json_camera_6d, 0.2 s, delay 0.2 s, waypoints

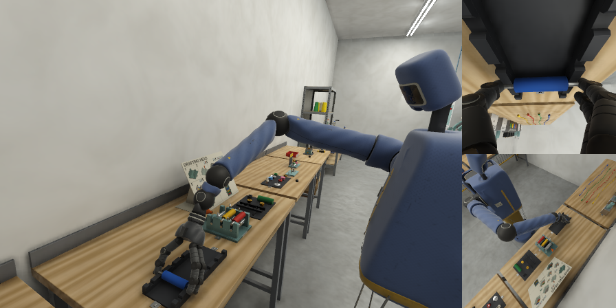R -182 395 757, -32 88 -35, 84 10 -53, 135, tips 0 -76 177, 15 80 177, -15 83 178. Base. Camera 1455, 5 -98 -21
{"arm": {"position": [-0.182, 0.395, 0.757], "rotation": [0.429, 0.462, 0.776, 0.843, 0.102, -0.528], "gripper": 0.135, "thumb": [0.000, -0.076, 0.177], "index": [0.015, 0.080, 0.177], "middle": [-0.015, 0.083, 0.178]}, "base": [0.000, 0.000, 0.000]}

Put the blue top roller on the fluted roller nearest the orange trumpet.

{"arm": {"position": [-0.181, 0.368, 0.751], "rotation": [0.430, 0.469, 0.772, 0.843, 0.099, -0.529], "gripper": 0.120, "thumb": [0.000, -0.062, 0.179], "index": [0.015, 0.060, 0.180], "middle": [-0.015, 0.083, 0.178]}, "base": [0.000, 0.001, 0.000]}
